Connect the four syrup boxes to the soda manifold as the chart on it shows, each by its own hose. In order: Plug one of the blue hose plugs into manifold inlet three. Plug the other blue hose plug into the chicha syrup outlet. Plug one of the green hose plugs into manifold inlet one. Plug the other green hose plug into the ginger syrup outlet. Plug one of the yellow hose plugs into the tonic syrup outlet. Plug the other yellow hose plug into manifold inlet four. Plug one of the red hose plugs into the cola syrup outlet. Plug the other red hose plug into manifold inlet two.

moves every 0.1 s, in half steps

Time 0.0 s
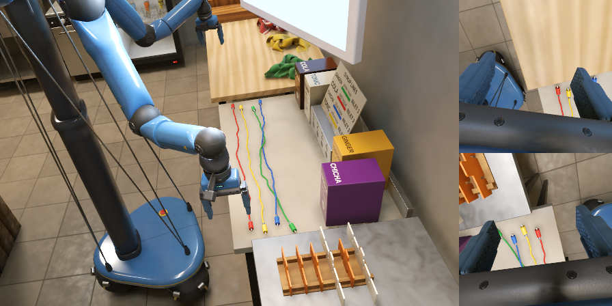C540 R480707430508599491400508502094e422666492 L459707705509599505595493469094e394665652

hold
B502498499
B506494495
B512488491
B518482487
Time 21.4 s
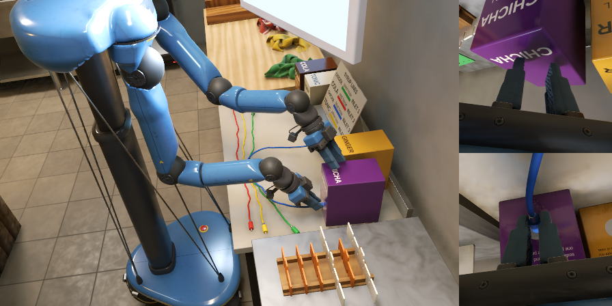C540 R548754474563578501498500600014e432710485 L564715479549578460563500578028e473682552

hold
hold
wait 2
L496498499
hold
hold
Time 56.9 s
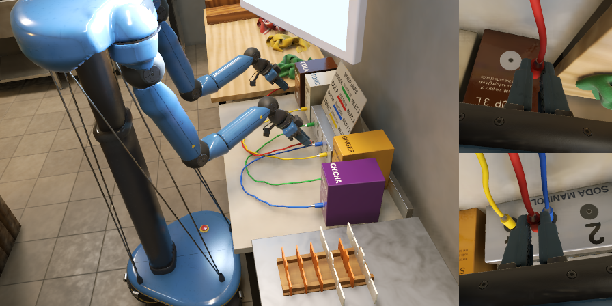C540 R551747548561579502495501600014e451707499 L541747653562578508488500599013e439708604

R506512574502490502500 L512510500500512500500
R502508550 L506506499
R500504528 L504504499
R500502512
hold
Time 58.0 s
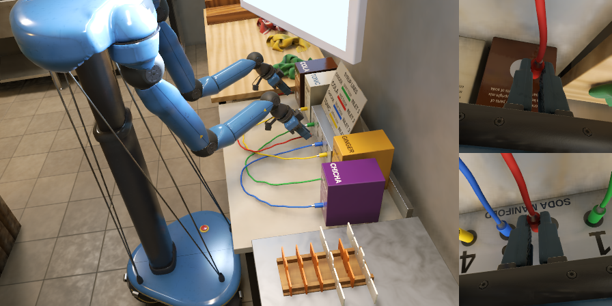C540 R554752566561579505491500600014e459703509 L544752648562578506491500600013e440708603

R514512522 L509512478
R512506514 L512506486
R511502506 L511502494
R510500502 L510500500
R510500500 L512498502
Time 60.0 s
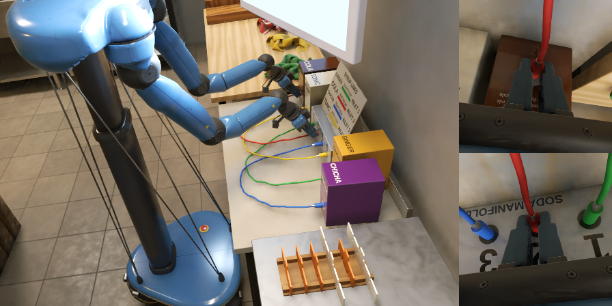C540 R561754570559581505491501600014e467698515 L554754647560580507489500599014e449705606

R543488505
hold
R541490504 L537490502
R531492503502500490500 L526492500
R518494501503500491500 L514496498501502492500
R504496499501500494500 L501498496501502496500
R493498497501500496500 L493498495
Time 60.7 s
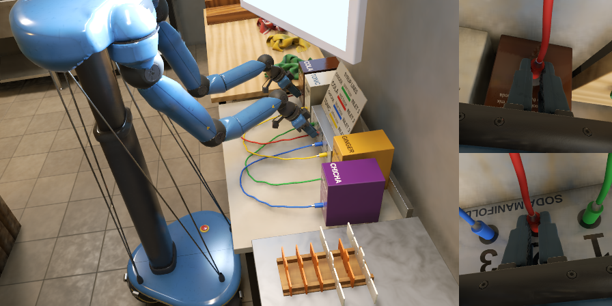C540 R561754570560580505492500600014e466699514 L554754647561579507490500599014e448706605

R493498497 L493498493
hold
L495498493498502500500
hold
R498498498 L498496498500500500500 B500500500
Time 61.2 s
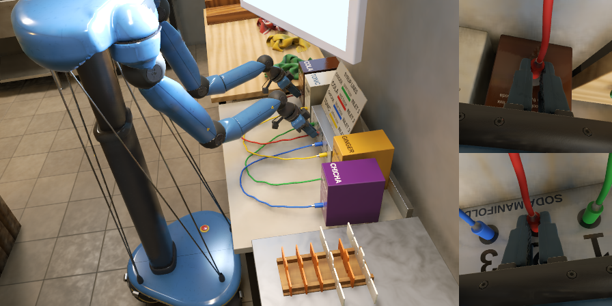C540 R561754570561579505492500600014e464700513 L554754647562578507490499599013e447706605

hold
hold
hold
R498498498 L498498498
hold
hold
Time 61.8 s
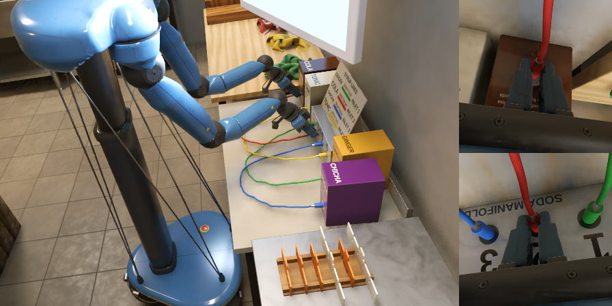C540 R561754570561579505492500600014e465700514 L554754647562578507489499599013e447706605

hold
R498498500500500500514 L498498500500500500514
hold
hold
hold
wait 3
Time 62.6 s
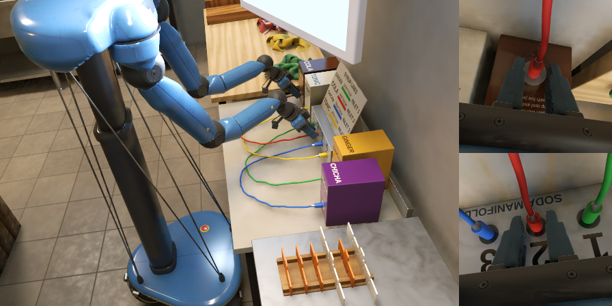C540 R560754570561579505492500600028e465700514 L554754647562578507489499599027e447706605

R493492497 L491492497
R481478495 L479478495498500500500
R462458490 L462456500
R445436482 L445436509
R431428472 L428430516
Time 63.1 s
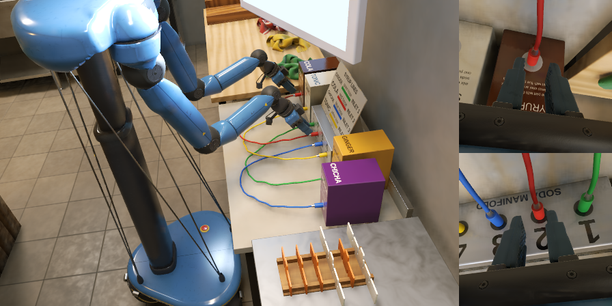C540 R555747568561579505492500600028e458703510 L548747647562578507489500599027e441708603

R422434466 L419432523
R425448463 L421444525
R436462466 L431462525
R453476473 L449478520
R471488482 L468488513
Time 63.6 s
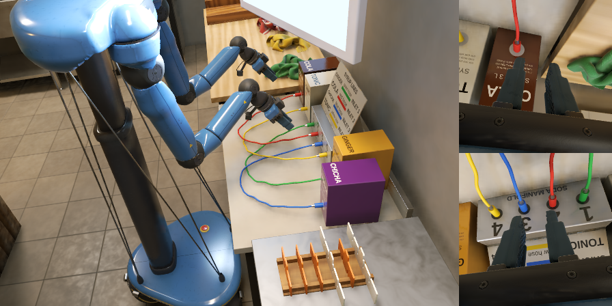C540 R535732559561579506491500600028e446708500 L527732653562578507489500599027e432710600

R484496490 L485494506
hold
L500500502
hold
hold
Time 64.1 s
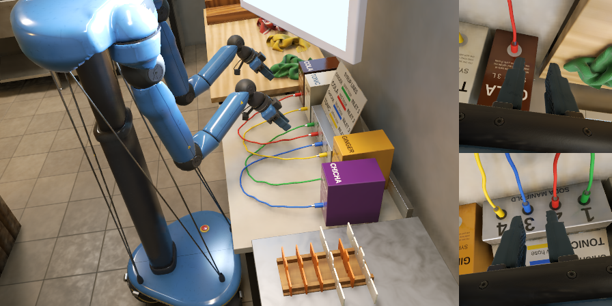C540 R533732557561579505492500600028e445709498 L525731654562578507489500599027e431710600

hold
hold
R500498500
hold
hold
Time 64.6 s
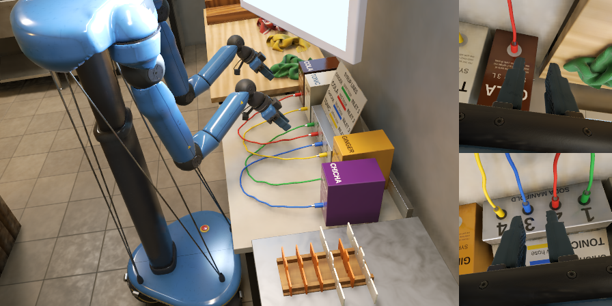C540 R533731557561579505492500600028e445709498 L525731654562578507489500599027e431710600

done
